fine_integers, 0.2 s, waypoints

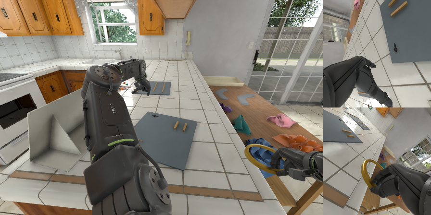R 498 242 110, 6 12 -99, 45 88 14, 5, tips 13 32 105, 20 49 105, 6 49 106, -8 34 49, -17 32 45. L 184 846 160, -38 48 -79, -92 -16 35, 61, tips 13 11 103, 13 -89 104, 5 -37 63, -8 -34 56, -18 -32 50. Base. Head 73 29. Camera 80 91 478, 26 84 -48, 95 -30 0
49833,24186,10968,7302,30138,2101,473,1281,3159,10459,2031,4852,10508,634,4931,10555,-813,3407,4933,-1716,3166,4515,18410,84600,16044,-21131,19671,9787,6078,1259,1064,10320,1302,-8882,10392,520,-3666,6269,-806,-3389,5578,-1802,-3223,4992,0,0,0,12696,4998

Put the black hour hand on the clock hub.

49836,24225,10941,7321,30189,2057,0,1443,4850,9843,1869,4046,10208,498,3928,10064,-826,3424,4968,-1675,3156,4527,20979,82755,11044,-25892,15746,5375,6017,1274,1015,10325,1321,-8903,10373,519,-3665,6260,-810,-3405,5498,-1759,-3238,4918,8,-10,2,12690,4998
